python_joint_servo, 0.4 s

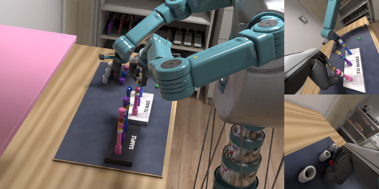R joints 72 21 -106 60 50 -84 135, 541 -287 5, 1 -4 -100, 17 -98 4, 15, tips 17 26 106, 17 69 108, 6 43 74. L joints 77 38 -93 118 46 -53 41, 423 35 160, 2 -4 -100, -64 77 -4, 3, tips 18 -33 106, 18 -57 108, 7 -44 64. Torso joints 347. Base. Camera 305 1497 939, 6 -87 -49, -99 -12 10
right.servo_j([1.261, 0.371, -1.848, 1.051, 0.870, -1.470, 2.361])
right.gripper.move(0.015)
right.move_thumb(0.017, 0.026, 0.106)
right.move_index(0.017, 0.069, 0.108)
right.move_middle(0.006, 0.043, 0.074)
left.servo_j([1.348, 0.655, -1.618, 2.063, 0.802, -0.917, 0.723])
left.gripper.move(0.003)
left.move_thumb(0.018, -0.033, 0.106)
left.move_index(0.018, -0.057, 0.108)
left.move_middle(0.007, -0.044, 0.064)
torso.move(0.347)
base.move(0.000, 0.000, 0.000)

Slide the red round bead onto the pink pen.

right.servo_j([1.257, 0.368, -1.849, 1.044, 0.869, -1.465, 2.360])
right.gripper.move(0.016)
right.move_thumb(0.017, 0.026, 0.107)
right.move_index(0.017, 0.069, 0.107)
left.servo_j([1.304, 0.647, -1.630, 2.034, 0.753, -0.891, 0.723])
left.gripper.move(0.000)
left.move_thumb(0.018, -0.034, 0.105)
left.move_index(0.019, -0.054, 0.106)
